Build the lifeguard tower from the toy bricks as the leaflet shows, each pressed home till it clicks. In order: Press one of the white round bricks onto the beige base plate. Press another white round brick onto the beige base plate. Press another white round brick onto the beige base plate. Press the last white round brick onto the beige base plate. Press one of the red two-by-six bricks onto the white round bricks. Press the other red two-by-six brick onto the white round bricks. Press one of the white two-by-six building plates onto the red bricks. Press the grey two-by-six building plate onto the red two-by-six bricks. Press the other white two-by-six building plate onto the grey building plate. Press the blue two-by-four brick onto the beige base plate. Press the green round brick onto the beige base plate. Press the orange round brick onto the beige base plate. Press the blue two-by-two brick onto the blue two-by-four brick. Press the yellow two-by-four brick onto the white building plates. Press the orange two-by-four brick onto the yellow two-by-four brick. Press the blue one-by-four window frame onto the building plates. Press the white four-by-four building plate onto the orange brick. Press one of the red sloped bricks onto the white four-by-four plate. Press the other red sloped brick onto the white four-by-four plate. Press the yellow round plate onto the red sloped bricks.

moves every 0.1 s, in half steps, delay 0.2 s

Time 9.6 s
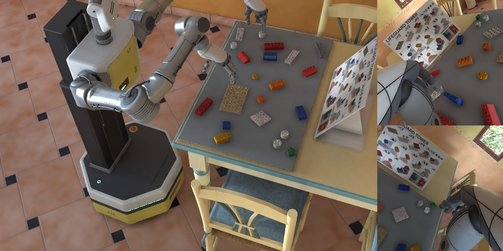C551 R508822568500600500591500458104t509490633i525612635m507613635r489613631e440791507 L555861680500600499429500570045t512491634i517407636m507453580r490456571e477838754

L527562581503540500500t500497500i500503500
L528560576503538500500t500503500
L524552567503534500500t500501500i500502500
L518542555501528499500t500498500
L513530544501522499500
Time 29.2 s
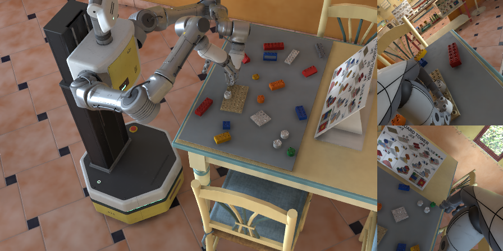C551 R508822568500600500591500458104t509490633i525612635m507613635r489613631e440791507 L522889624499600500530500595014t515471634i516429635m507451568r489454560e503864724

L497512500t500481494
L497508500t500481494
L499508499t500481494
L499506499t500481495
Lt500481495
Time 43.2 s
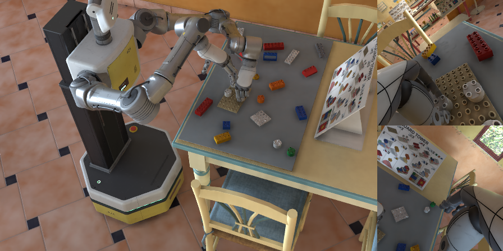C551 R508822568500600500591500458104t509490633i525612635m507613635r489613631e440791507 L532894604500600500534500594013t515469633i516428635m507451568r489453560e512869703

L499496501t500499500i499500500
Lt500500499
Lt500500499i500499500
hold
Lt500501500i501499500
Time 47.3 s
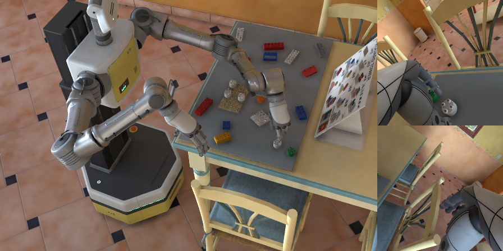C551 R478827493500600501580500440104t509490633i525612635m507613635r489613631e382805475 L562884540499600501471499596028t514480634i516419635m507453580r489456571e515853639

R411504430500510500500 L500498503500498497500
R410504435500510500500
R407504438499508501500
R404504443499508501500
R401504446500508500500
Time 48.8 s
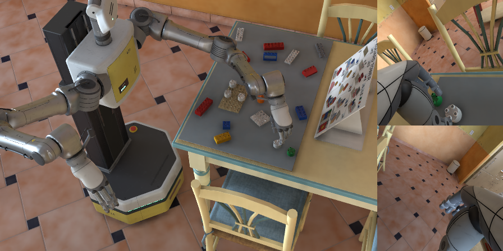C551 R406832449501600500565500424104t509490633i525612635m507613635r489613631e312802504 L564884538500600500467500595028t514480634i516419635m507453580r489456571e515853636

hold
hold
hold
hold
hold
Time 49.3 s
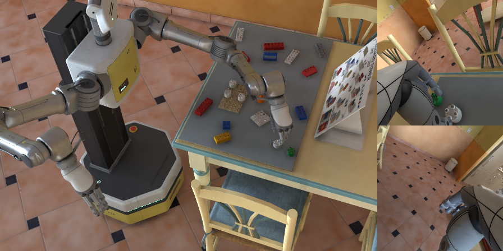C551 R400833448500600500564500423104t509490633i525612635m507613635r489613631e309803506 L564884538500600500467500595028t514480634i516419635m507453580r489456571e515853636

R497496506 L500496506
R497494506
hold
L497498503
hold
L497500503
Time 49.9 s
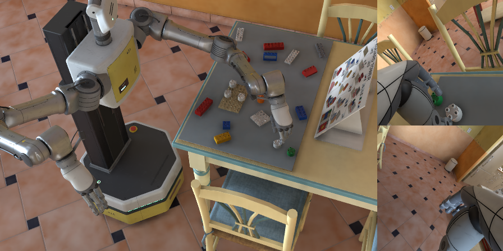C551 R400832448500600500564500423104t509490633i525612635m507613635r489613631e309803507 L564884538500600500467500595028t514480634i516419635m507453580r489456571e515853637

L499522504
L499548504499500501500
L499552504
L500538503
R499498504 L499522501
L497512503
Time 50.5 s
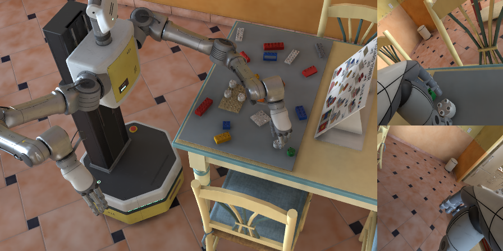C551 R400832448500600500564500423104t509490633i525612635m507613635r489613631e309803506 L564893538500600500467500595028t514480634i516419635m507453580r489456571e514857637

L497504503
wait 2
Lt501498500
Lt501495500i500504500
Lt501495500
Lt501495500i500504500
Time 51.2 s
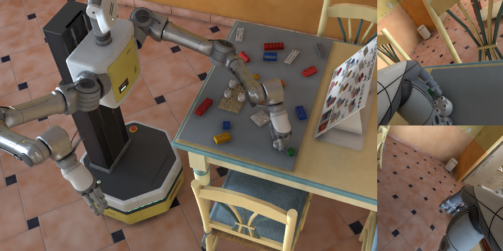C551 R400832448500600500564500423104t509490633i525612635m507613635r489613631e309803507 L564896538500600500467500595027t514479634i516419635m507453580r489457571e513860638

Lt501496500i500504500
Lt501496500i500504500
Lt501496500i500504500
Lt501496500i500504500
Lt500499500i499501500
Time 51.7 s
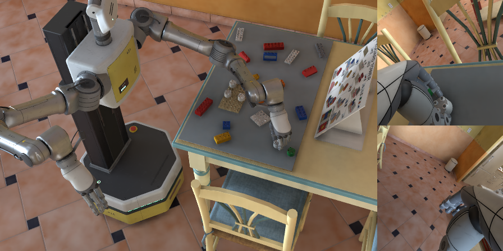C551 R400832448500600500564500423104t509490633i525612635m507613635r489613631e309803507 L564896538500600500467500595018t515472634i517425635m507453580r489457571e513859637

L500490503t500494499i500506499m500500499
L500482503t501487496i502513496m500500496r500500497
L497470503t502480494i503519494
L497460503t501481494m500500497r500500497
L500448503t501481494i502518495m500500497r500500497
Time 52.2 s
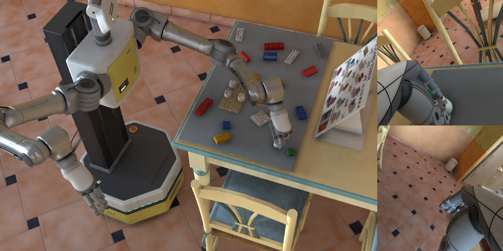C551 R400832448500600500564500423104t509490633i525612635m507613635r489613631e309803507 L564893538500600500467500595014t515470634i517427635m507453578r489456570e514859637

L500446503t501481495m500500497r500500497
L497460503t501481495m500500497r500500497e504470496
L497484503t501481495m500500497r500499497e501484499
Lt501481494m500500497r500499497
Lt501482494i503519494m500500497r500499497
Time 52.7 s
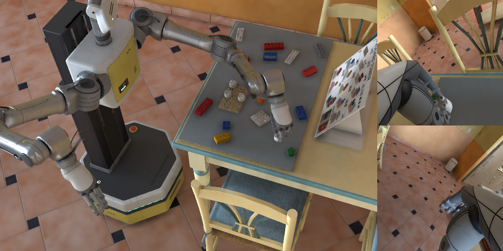C551 R400832448500600500564500423104t509490633i525612635m507613635r489613631e309803507 L563883538500600500467500595013t515469634i517427635m507453573r489456565e515852637

L497498506500502500500t501482494m500500497
L490496530500508500500t501482494m500499497r500499498
L481498558500514500500t501481495
L476498586500522500500t501481495i502519495r500498499
L470500600499526501500t501481495
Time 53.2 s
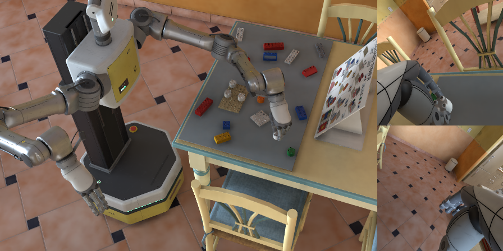C551 R400832448500600500564500423104t509490633i525612635m507613635r489613631e309803507 L562883542500600500471500596013t515469634i517427635m507452568r489455561e516853640

L467498606499528501500t501481494
L466500607500530503500t501481494
L466500607501530501500t501481494
L467500609501530501500t501481494
L467498609503530503500t501481494
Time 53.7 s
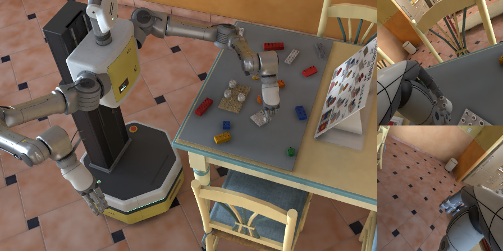C551 R400832448500600500564500423104t509490633i525612635m507613635r489613631e309803507 L555883567501600499494501600013t515469634i517427635m507452568r489453560e520860665

L467498609501528504500t501481494
L467500609501528504500t501481494
L467500609501530501500t501482494
L467500606501530501500t501482494
L467502606503528503500t501482494
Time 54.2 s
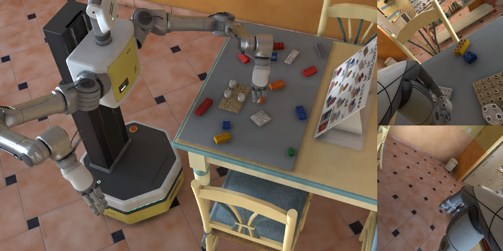C551 R400832448500600500564500423104t509490633i525612635m507613635r489613631e309803506 L546883594501600499519501598013t515469634i517427635m507452568r489453560e517862689

L471510593501524504500t501481494
L477516576500520503500t501481494
L484524552501514501500t501481494
L490528530501508501500t501481494
L496520513503504503500t501481494
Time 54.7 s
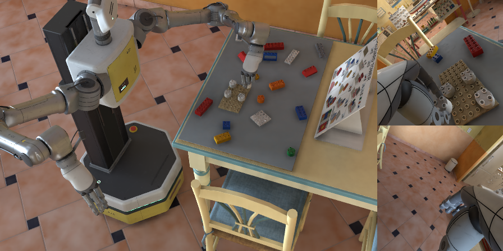C551 R400832448500600500564500423104t509490633i525612635m507613635r489613631e309803506 L539885616501600499539501592013t515469634i517428635m507452568r489453560e511863709

L497508506t501481494
Lt501481495
Lt501481495
L500498503t500481494
L500506503497500500500t500481494
L500516503t500481494
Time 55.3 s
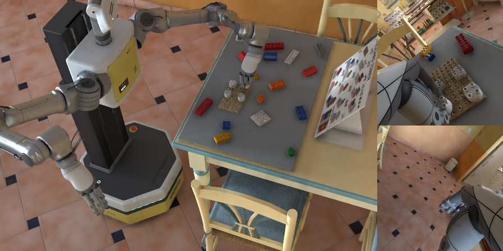C551 R400832448500600500564500423104t509490633i525612635m507613635r489613631e309803506 L538889619500600500542500591013t515469634i517428635m507452568r489453560e510864712

L500518503497500500500t500481494i503519494
L500512503t500481494
L500508503t500481494
L499506501t500481494
L499504501t500481494
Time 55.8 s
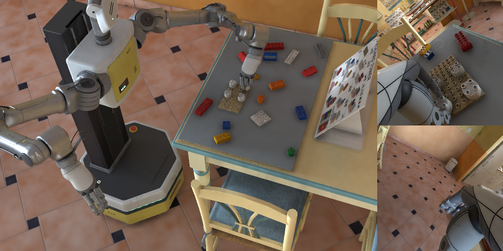C551 R400832448500600500564500423104t509490633i525612635m507613635r489613631e309803506 L539892619500600498542502591013t515469634i517428635m507452568r489453560e509866712

Lt500481494
Lt500481494
Lt500481494
Lt501479493i503521493
L500504503t502470488i504530488
L500506503t502468488i504531487
L499510501t502468488i504532487
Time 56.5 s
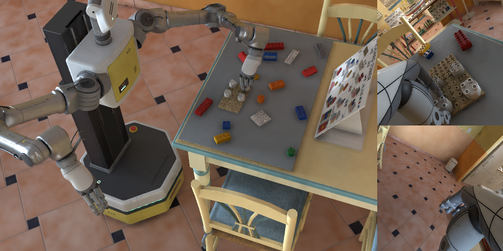C551 R400832448500600500564500423104t509490633i525612635m507613635r489613631e309803506 L539893619500600498542502591013t515469634i518428635m507452568r489453560e509867712

L499512501t502468488
L500516503t503468488
L500516503t503467487
Lt503467487
Lt503468487
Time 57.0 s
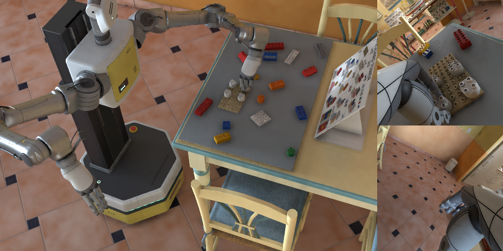C551 R399832448500600500564500423104t509490633i525612635m507613635r489613631e309803506 L539894619500600498542502591013t515469634i516428635m507452568r489453560e508868712

Lt502468487
Lt502468487i506532487
Lt502470489i506530488
L500504503t501473491i505527490
L499498501t501479494i501522493
L499494501t500493499i490507498
Lt500501500i496498500
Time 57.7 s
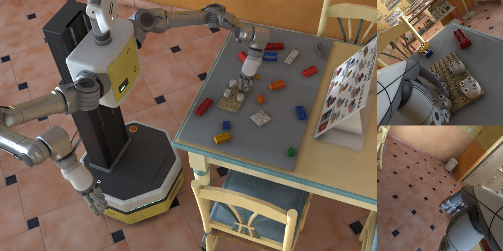C551 R400832448500600500564500423104t509490633i525612635m507613635r489613631e309803506 L539894619500600498542501591010t516467633i526431635m507452568r489453560e508868712

L497496503t500501500i498498500
Lt500501500i499498500
Lt500501500i499499500
Lt500503500i499497500
hold
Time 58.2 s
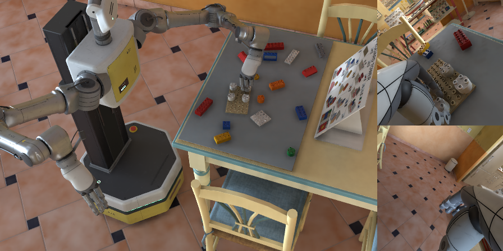C551 R400832448500600500564500423104t509490633i525612635m507613635r489613631e309803506 L539894619500600498542502591015t515470634i518426635m507452568r489453560e509867712

Lt499503500m500501502r500501502
Lt499503500i499499500m500501506r500502505
L499498501i499500500m500502508r500501506
L499488501m500501508r500501506
L499476501m500500506r500501505
L500460503r500502504
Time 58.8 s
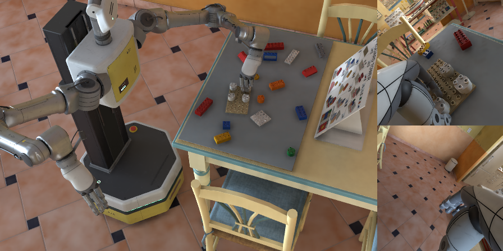C551 R400832448500600500564500423104t509490633i525612635m507613635r489613631e309803506 L539894619500600498542502591020t514474634i516424635m507453573r489455565e508867712

L500452503m499500502r500501503
L499464501m499500502
L499484501
hold
hold
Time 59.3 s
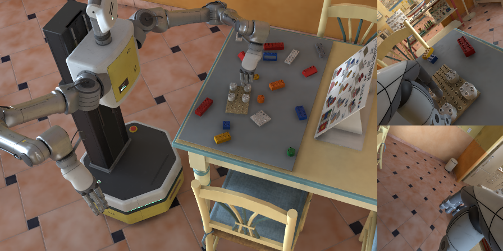C551 R400832448500600500564500423104t509490633i525612635m507613635r489613631e309803506 L539885619500600498542502591020t514475634i516424635m507454579r489456571e510863712

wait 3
L500500503
hold
L499500501
hold
hold
Lt500501500i500498500
Lt499508502i501490502m500499511
Lt497519502i503479502m499490532
Lt495529500i507472500m498462550
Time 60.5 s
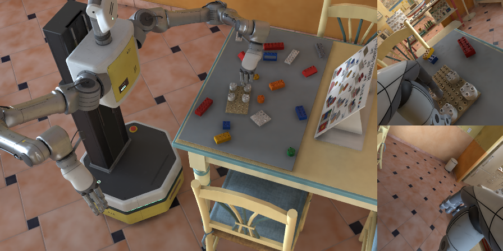C551 R400832448500600500564500423104t509490633i525612635m507613635r489613631e309803506 L539885619500600498542502591020t514475634i516423636m506453580r489456571e510863712

Lt496527497i506478498m500439542
Li506485497m501452523
Lt499508498m502471503
Li502496499m501487500
hold
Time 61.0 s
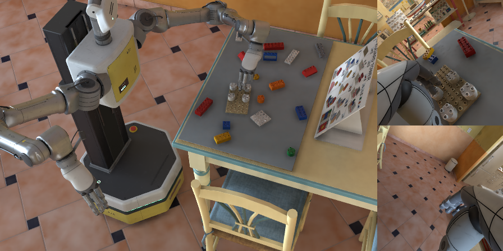C551 R400832448500600500564500423104t509490633i525612635m507613635r489613631e309803506 L539885619500600498542502591095t509507634i524391636m506400635r489456571e510863712

hold
L487498493500516500500t501496501i500505501m500504500
L475498483500530500500t501492501i500509501m500508500
L468496479500538500500t502490501i500511501m500511500
L466496480500538500500t502489500i500510500m500511500
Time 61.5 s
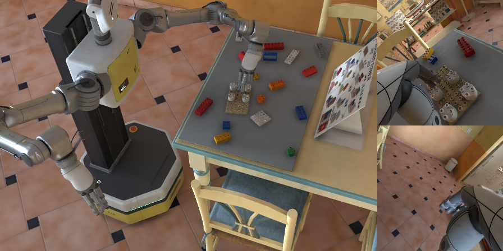C551 R400832448500600500564500423104t509490633i525612635m507613635r489613631e309803506 L538885618500600498545502589104t509510633i525388635m507388635r489456571e511863711

L468496482500538500500t502490500i500510500m500511500
L468498482500538500500t502490500i500510500m500511500
L468498482500538500500t502490500i500511500m500511500
L465498482500538500500t502490500i500511500m500511500
L465498482500538500500t502490500i500509500m500505500e513494459
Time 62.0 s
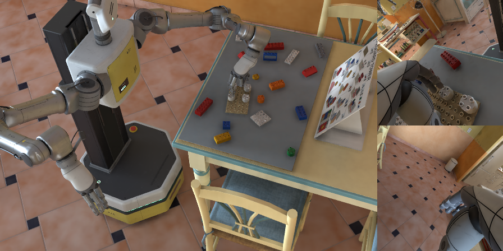C551 R400832448500600500564500423104t509490633i525612635m507613635r489613631e309803506 L530885613500600498572501569071t511493634i525406636m507406635r489456571e514863701

L465498482500538500500t501497500i500504500m500505500e514480463
L465496482500538500500t500497500i500503500m500503500e516468468
L465498484500538500500t500501500m500501500e516464468
L465498484500538500500t500492499i500506499m500504499r500500499e514464469
L465498484500538500500t500499500i500500499m500501500r500500501e513464468
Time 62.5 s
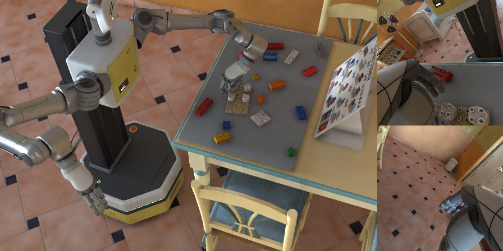C551 R400832448500600500564500423104t509490633i525612635m507613635r489613631e309803506 L521885607500600499592501540050t513483634i525417636m507417635r489456571e518860692

L462498484500538500500t500497500i500501500m500502500r501500500e511468463
L462498484500538500500t500501500i500497500m500499500r500500501e510468462
L462498484500538500500e510462459
L460496486500538500500t500501500i500499500e509462460
L460498486500538500500e507462459
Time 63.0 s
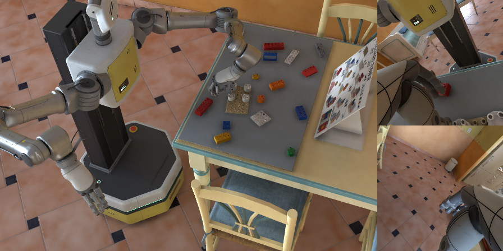C551 R400832448500600500564500423104t509490633i525612635m507613635r489613631e309803506 L511885603500600499600500506044t514479634i525419635m506419635r489456571e521851683

L460498486500538500500e506464458
L459498487500538500500e503466452
L459496487500538500500e502466453
L459498487500538500500e502464453
L459500487500536500500e499460450
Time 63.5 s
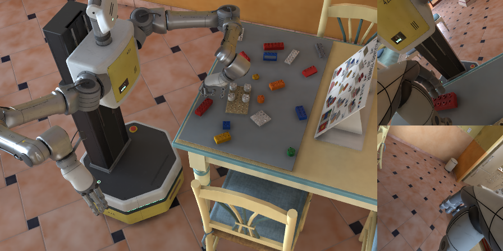C551 R400832448500600500564500423104t509490633i525612635m507613635r489613631e309804506 L501884598500600500596500472046t514480634i525418635m507418635r489456572e522841673

L460498489500534500500e497462449
L465496490500532500500e496478456
L479496496500520500500
L490500501
hold
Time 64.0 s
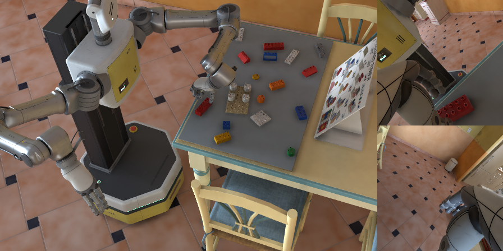C551 R400832448500600500564500423104t509490633i525612635m507613635r489613631e309803506 L491884595500600500582500443046t514480634i525418635m506418635r489456572e522832662

hold
L500526500
L500550500499498499500
L500552503
L500534503
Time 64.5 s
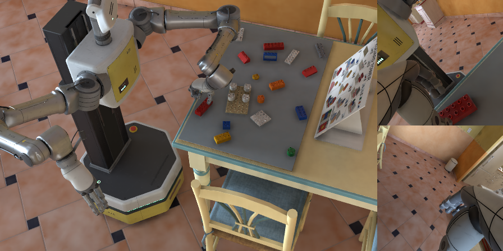C551 R400832448500600500564500423104t509490633i525612635m507613635r489613631e309803506 L490886594500600500580500440046t514480634i525418635m506418635r489456572e522833660

L500520503
L499512501500500500500
hold
L500500503
Lt500498500i500501500m500501500
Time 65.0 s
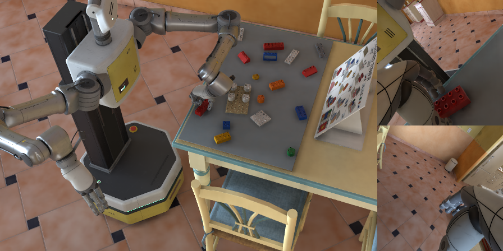C551 R400832448500600500564500423104t509490633i525612635m507613635r489613631e309803506 L490895594500600500581500441046t514480634i525418635m507418635r489456572e522840660

Lt501495500i500505500m500504500
hold
Lt501496500i500505500m500504500
Lt501497500i500505500m500504500
Lt500497500i500505500m500504500
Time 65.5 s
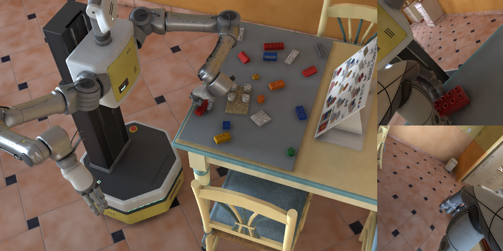C551 R400832448500600500564500423104t509490633i525612635m507613635r489613631e309803506 L490895594500600500581500441038t514477634i525422635m506421635r489456572e522840661

Lt500497500i500505500m500504500
Lt501497500i500505500m500504500
L499498501t500501500i501500500m500504500
L499492501i500499500m500504500
L499482501t500495499i499504499m500501499
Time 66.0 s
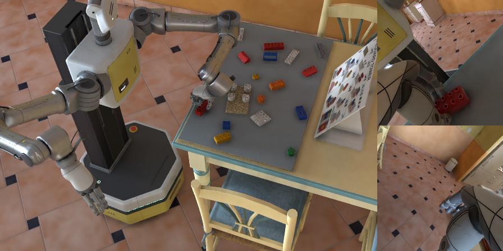C551 R400832448500600500564500423104t509490633i525612635m507613635r489613631e309803506 L490895594500600500581500441030t515473634i526428636m506427635r489456572e522840661

L500470503t502481496i498510498m500505498r500500497
L499460504t503470491i498515496m500510496e500468497
L499450504t503468489i498516495m500513495r500500497
L499446501t503470489i498518494m499515494r500500497
L499464501t503470489r500500497
